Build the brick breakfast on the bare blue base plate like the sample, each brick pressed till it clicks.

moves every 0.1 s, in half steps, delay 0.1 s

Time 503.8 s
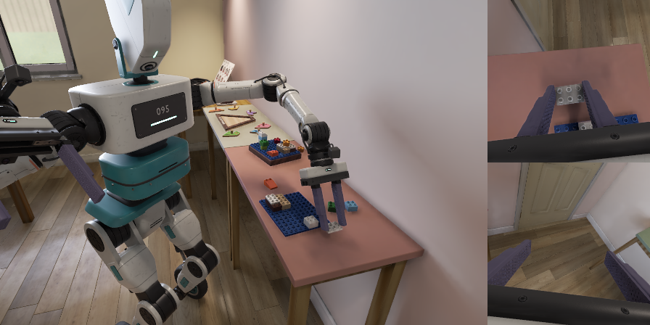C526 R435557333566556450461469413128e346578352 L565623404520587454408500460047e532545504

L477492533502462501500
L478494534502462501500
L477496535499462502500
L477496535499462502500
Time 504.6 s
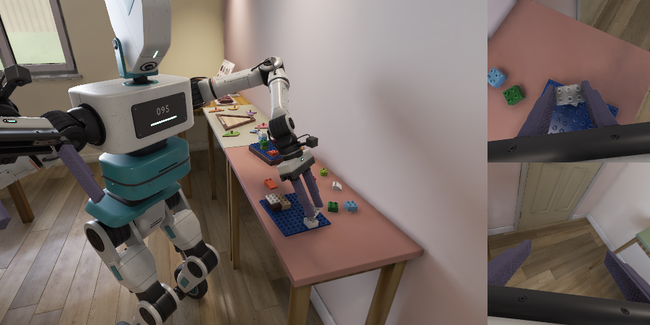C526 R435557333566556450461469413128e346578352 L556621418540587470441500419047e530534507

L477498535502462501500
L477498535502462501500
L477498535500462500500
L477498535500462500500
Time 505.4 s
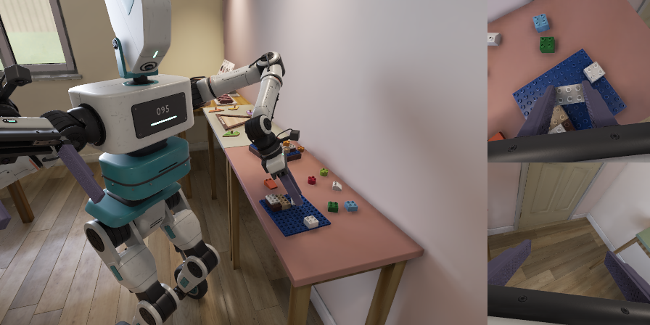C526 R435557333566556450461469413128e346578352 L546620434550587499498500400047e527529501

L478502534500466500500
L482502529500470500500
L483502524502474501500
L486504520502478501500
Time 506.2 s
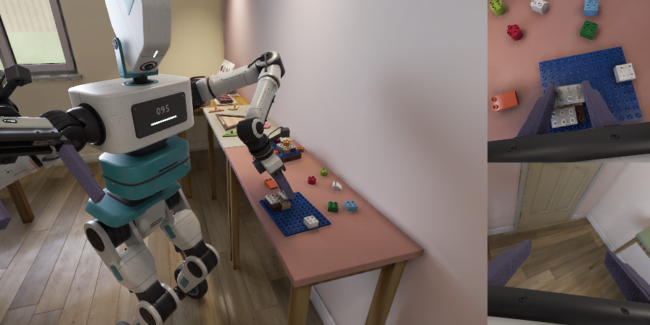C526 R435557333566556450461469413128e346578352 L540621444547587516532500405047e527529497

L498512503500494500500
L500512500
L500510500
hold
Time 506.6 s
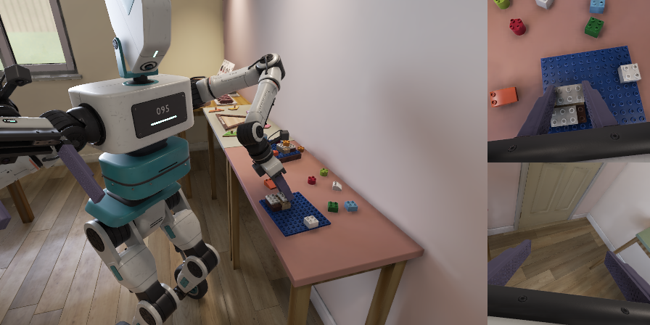C526 R435557333566556450461469413128e346578352 L539624444547587518535500406047e527531496

hold
hold
L498502499
L494504498
L494506498
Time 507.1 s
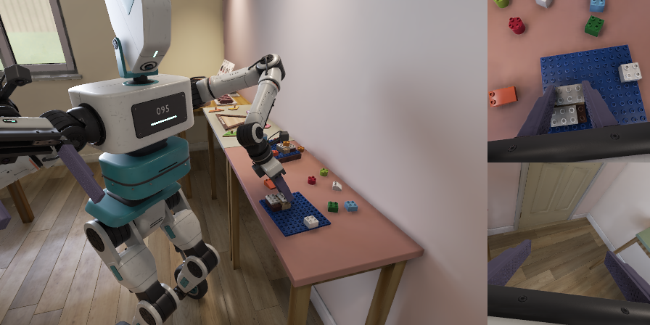C526 R435557333566556450461469413128e346578352 L539625444546587518535500406047e527531496

L498506499
L500508500
L500510500
L500514500
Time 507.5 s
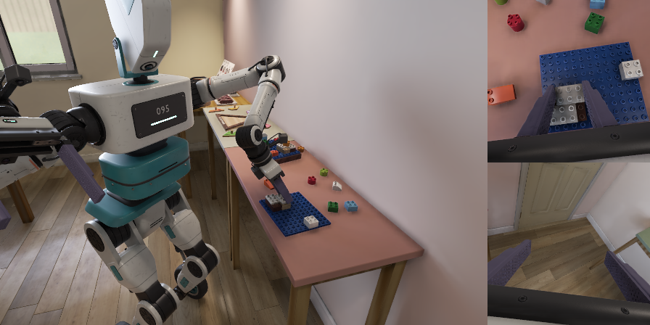C526 R435557333566556450461469413128e346578352 L538626444546587518535500406047e527532495

L500520500499500502500
L497530500
L497538500
L497536500
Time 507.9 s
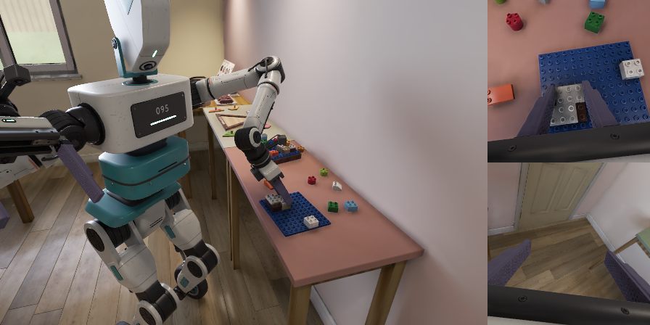C526 R434557333566556450461469413128e346578352 L538627444548586517535499406047e527533494

L497536500498500506500
L497526500
L499516502498500506500e501500506
L500508500e499494504
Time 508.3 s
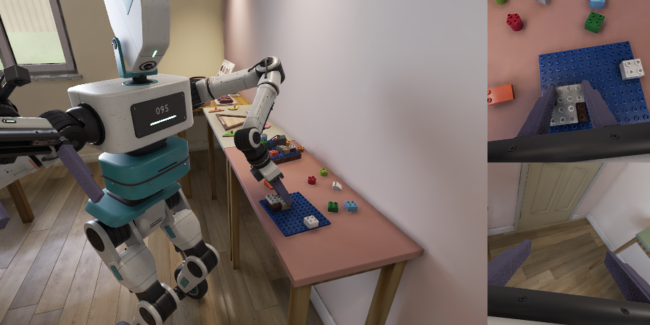C526 R435558333566556450461469413128e346578352 L538627444547586518535500406047e527532494

L500502500
L500500500
hold
L500500500500500500500
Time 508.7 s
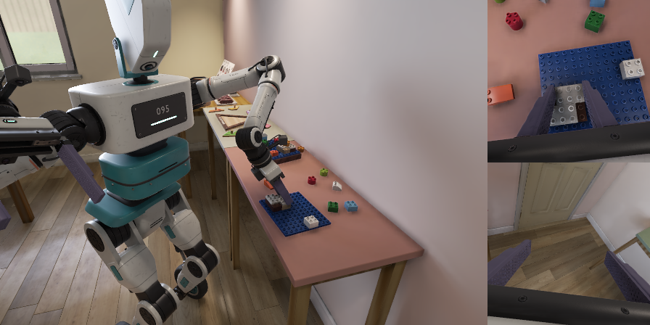C526 R435557333566556450461469413128e346578352 L538627444547587517535500406047e527532495

hold
hold
L500500500500500500510
hold
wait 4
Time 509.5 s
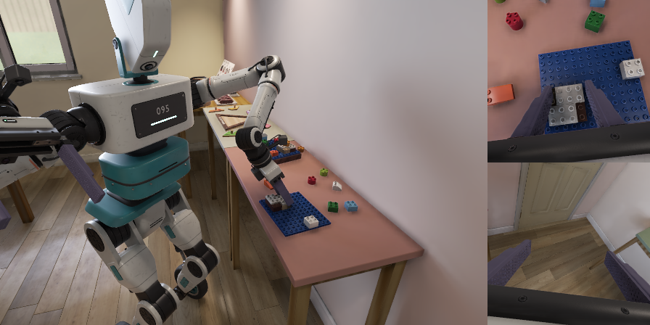C526 R435557333566556450461469413128e346578352 L538627444547587517535500406057e527532494

L500498500
L500482500
L503466507500502500500
L512462535500504500500
L522466570500508500500
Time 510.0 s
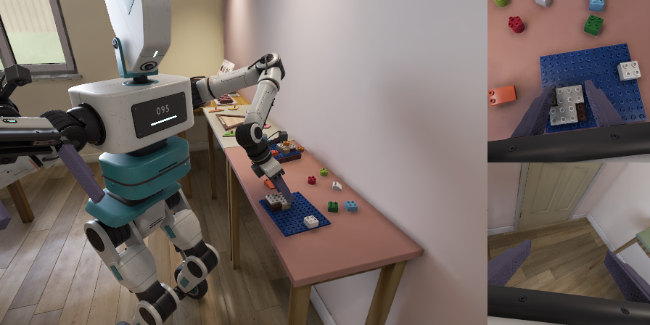C526 R435557333566556450461469413128e346578352 L539622445547587517534500406057e527528500

L529474590500510500500
L532480597502512501500
L531484598502512501500e492518632
L529486600501512498500e484544639
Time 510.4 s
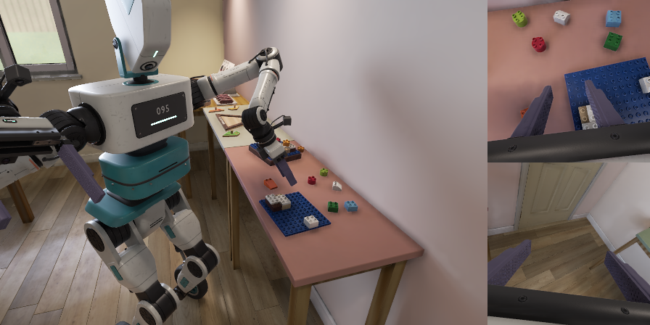C526 R435557333566556450461469413128e346578352 L544617462548587513528500404057e527527519

L531486601501510498500e472558639
L532488599502510501500e458568635
L532488599503510500500
L532488604501510498500
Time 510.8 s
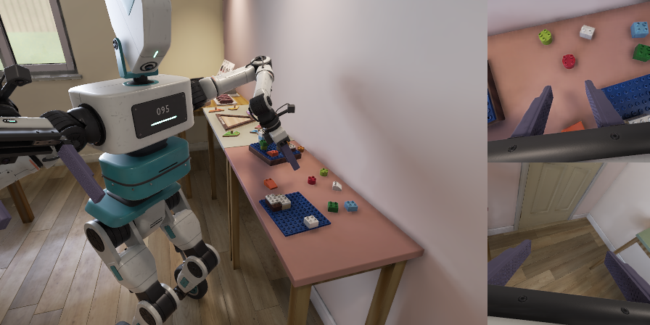C526 R435557333566556450461469413128e346578352 L551614483548587509519499402057e521539550

L531486601501512498500
L531488601501512498500
L532488599503510500500
L531488601502510501500
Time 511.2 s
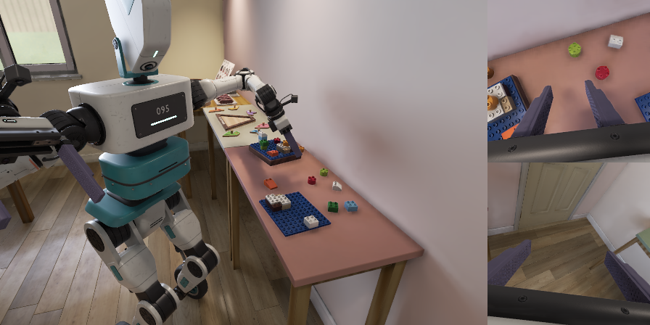C526 R435557333566556450461469413128e346578352 L559611508550587504509499400057e498558577

L532486599500512500500e423566536
L532488599501512498500e430562526
L532492599503512500500e441550517
L529496600503512500500e451538510
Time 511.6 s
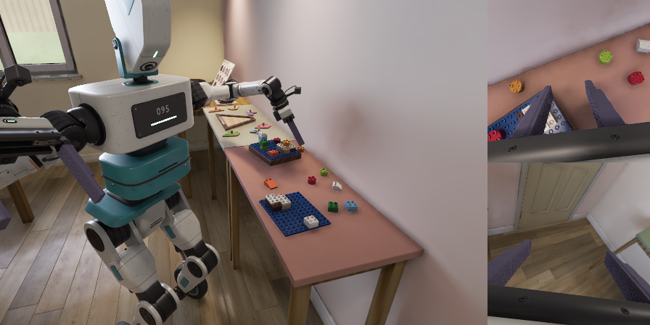C526 R435557333566556450461469413128e346578352 L566608529550587499500499400057e483571584

L531506598501512498500e455532507
L530520595501510498500e465524504
L526542585503510500500e468520504
L522562570503512500500e474518501
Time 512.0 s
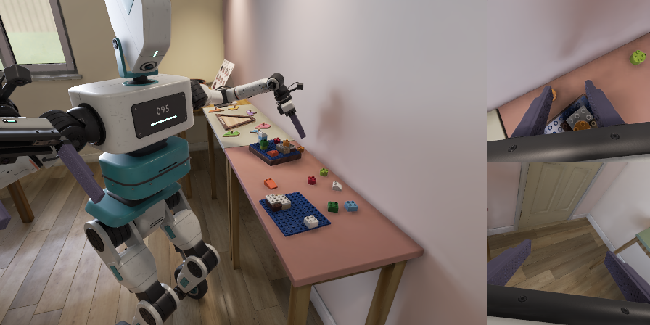C526 R435557333566556450461469413128e346578352 L572611550550587495492499400057e475577585

L514566542501510498500
L506556519501506498500
L501538506
L500522500500502500500
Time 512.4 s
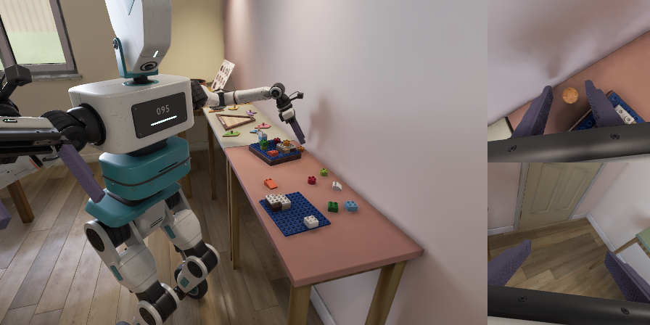C526 R435557333566556450461469413128e346578352 L575624558549587493485500401057e471579585

hold
L500502500
hold
hold
L498514499500500500489
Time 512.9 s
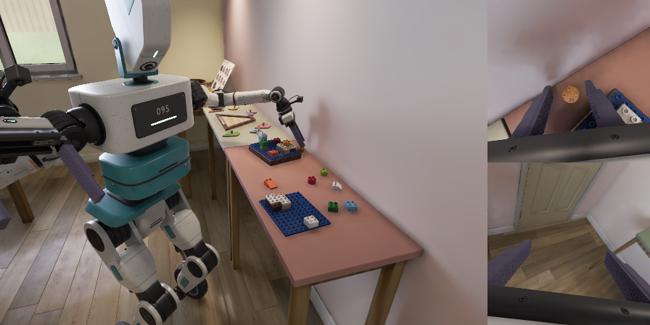C526 R435557333566556450461469413128e346578352 L575626558549587492484500401057e471579585

L500526497500502500500e497508498
L500528500e497510498
L500522500
L500516500
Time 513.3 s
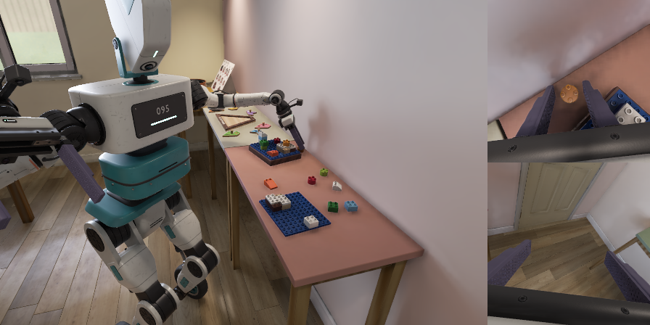C526 R435557333566556450461469413128e346578352 L575630558549587492484500401046e470580585

L500510500
hold
L500502500
hold
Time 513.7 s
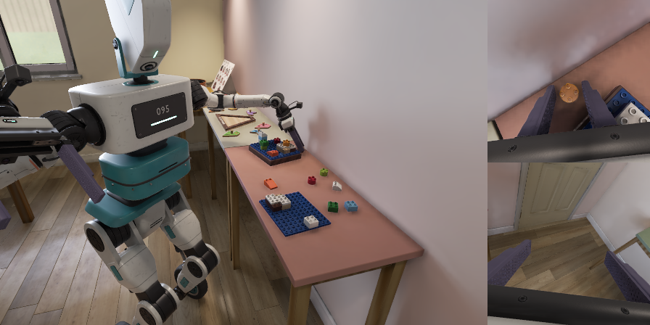C526 R435557333566556450461469413128e346578352 L575632558549587492484500401046e470580585

hold
L500500500500500500472
hold
hold
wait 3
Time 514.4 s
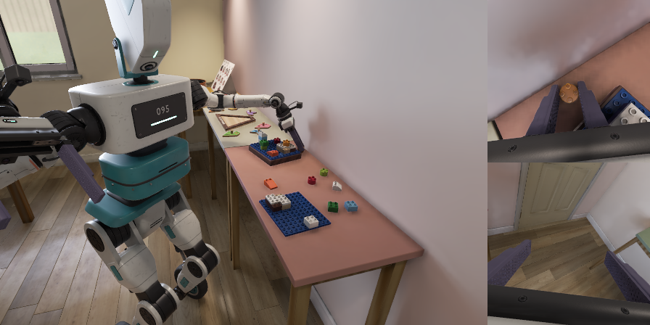C526 R435557333566556450461469413128e346578352 L575632558549587492484500401031e470580585

L500496500
L500482500
L500462497500502500500
L497438490e507494500
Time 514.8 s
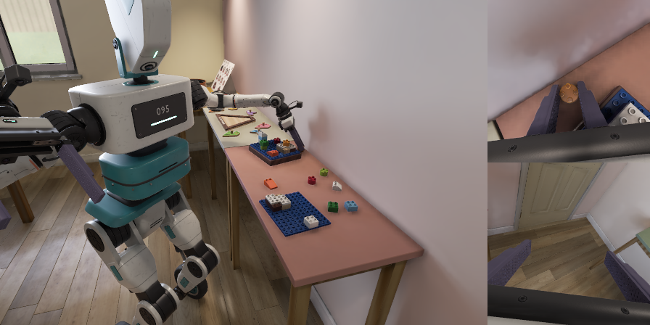C526 R435557333566556450461469413128e346578352 L575630558549587491483500401031e470579585

L492420480500504500500e513492499
L486416458500506500500e517488500
L478424438502506501500e523486499
L472444419500506500500e524486497
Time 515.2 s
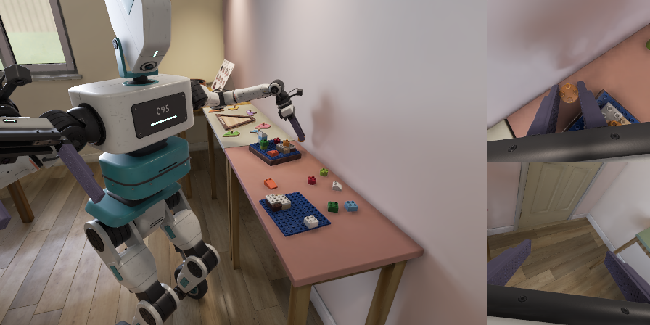C526 R435557333566556450461469413128e346578352 L573615553549586490481500402031e472578585

L468464408500506500500e524484497
L465484401499506502500e527482497
L464494398499506502500e533480494
L464502398499506502500
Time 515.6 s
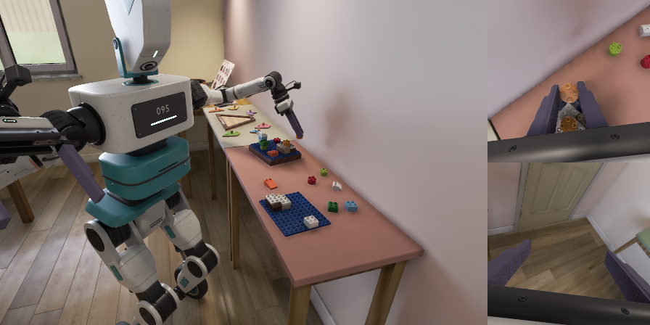C526 R435557333566556450461469413128e346578352 L566606534549587489477501403031e478574585

L464506398499506502500
L464508398497506500500
L464508398498506499500
L464506398500508500500
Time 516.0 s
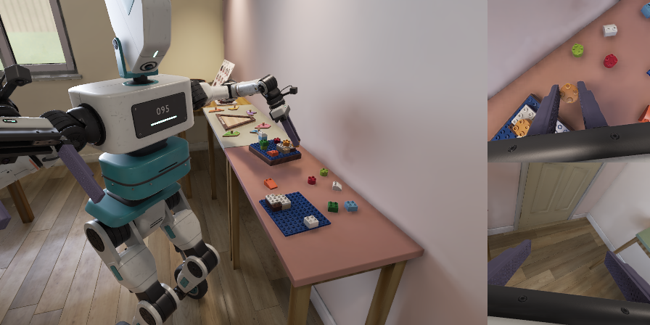C526 R435557333566556450461469413128e346578352 L558607512548587487473500404031e487567583

L464506398499508502500
L464506398497506500500
L463508400497506500500e575428433
L463508397499506502500e578426418
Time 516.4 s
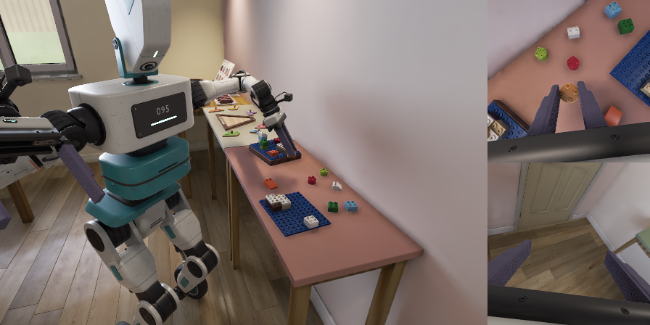C526 R435557333566556450461469413128e346578352 L549609487547587484468500405031e508550570

L466504400500506500500e573430405
L463510397499506502500e567444393
L464510398497506500500e555452389
L463514400497506500500
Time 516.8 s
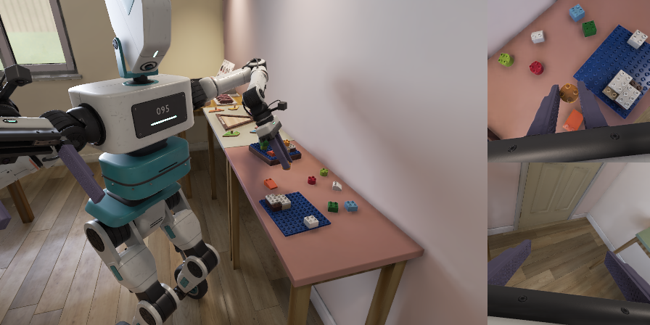C526 R435557333566556450461469413128e346578352 L541611465546587483464500407031e522536546

L465520404498506499500
L471526417500506500500
L478532438499506502500
L488530465e510508458
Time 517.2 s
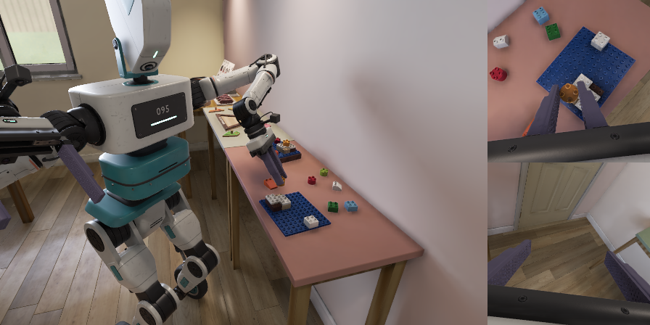C526 R435558333566556450461469413128e346578352 L535615448546587481461501408031e528534528

L495526487e505506479
L498520496
L500514500
hold
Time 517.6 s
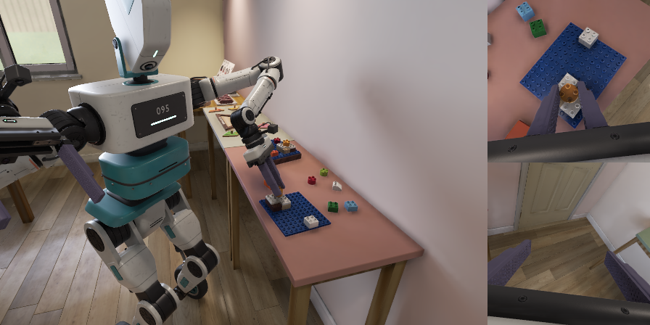C526 R435557333566556450461469413128e346578352 L533621443545587480460500409031e530536521

hold
hold
L500506500
L500510500500502500500
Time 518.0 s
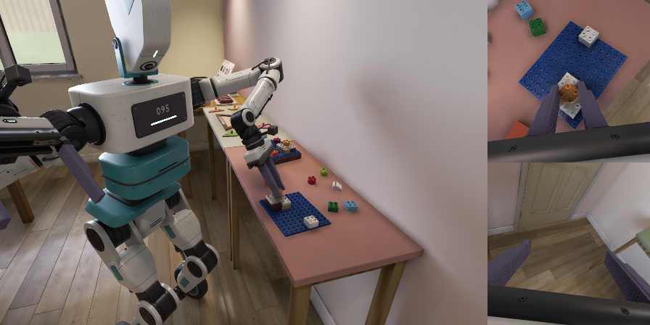C526 R435557333566556450461469413128e346578352 L533621443545587480460500409031e530536521

L500512500
L500510500
L500512500
L500516500
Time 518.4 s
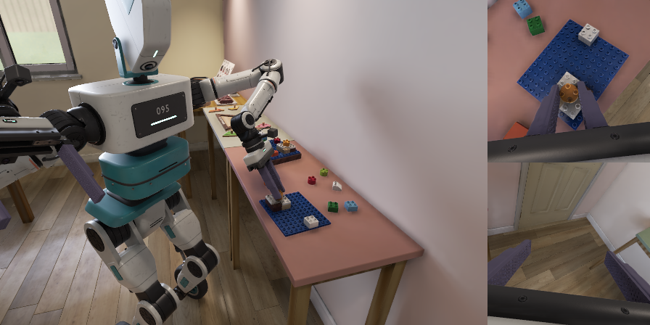C526 R435557333566556450461469413128e346578352 L533623443546586479459500409031e530537521

L499524502
L499530502
L497528500502500504500
hold
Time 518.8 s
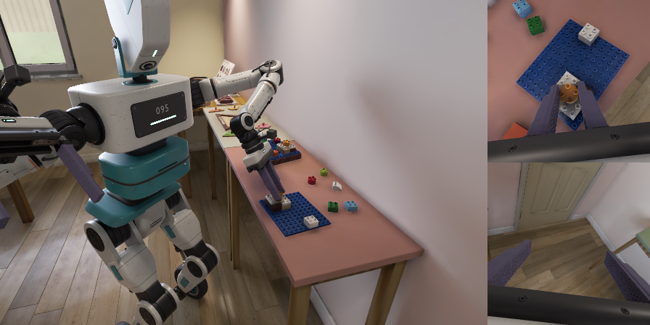C526 R434557333566556450461469413128e346578352 L533624443547586479459500409031e531538520

L499522502
L499512502502500504500
L499508502
L500504500
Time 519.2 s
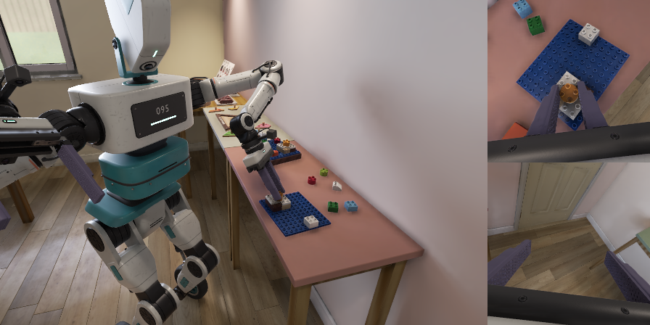C526 R435558333566556450461469413128e345578352 L533624443547586479459500409031e531538520

L500502500
hold
hold
L500502500500500500515
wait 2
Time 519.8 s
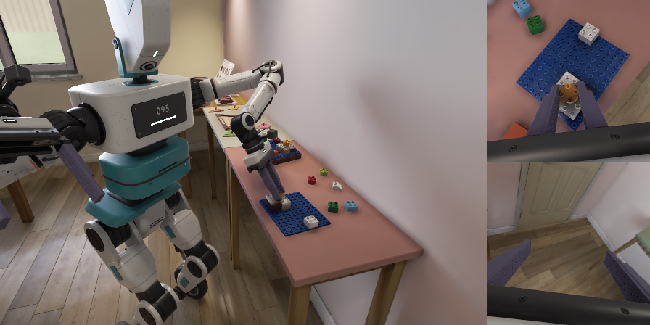C526 R435557333566556450461469413128e346578352 L533624443546586479459500409031e531538520

hold
L500500500
hold
L500492500
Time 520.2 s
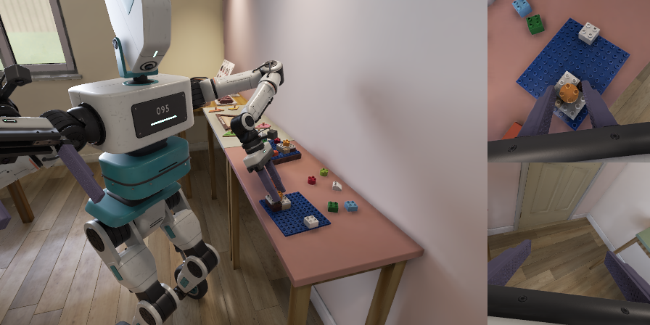C526 R435557333566556450461469413128e346578352 L533625443546586479459500409046e531538520

L500476500e494478505
L497466510502504501500
L497464528502510504500
L496472546502518504500
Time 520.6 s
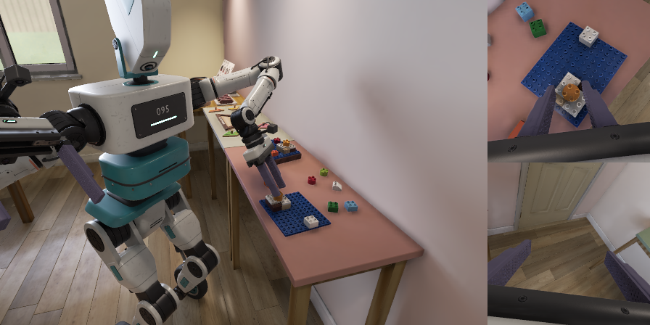C526 R435558333566556450461469413128e346578352 L533618445544587478456500410046e529534526

L494488560504528505500
L492502566505532506500
L494506567505534506500
L492510566505534506500
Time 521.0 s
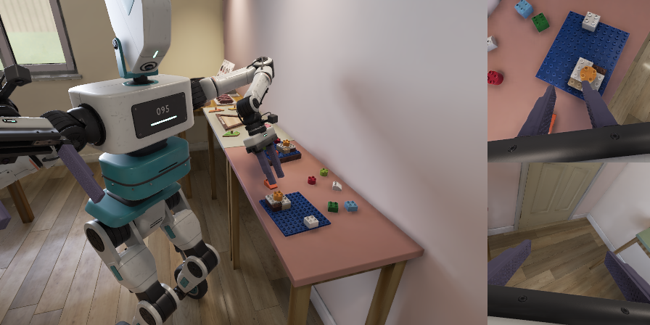C526 R435557333566556450461469413128e346578352 L532617457536589473439500421046e524537544

L493512564505534506500
L493516561507532505500
L494522557507530505500
L496526544506526502500
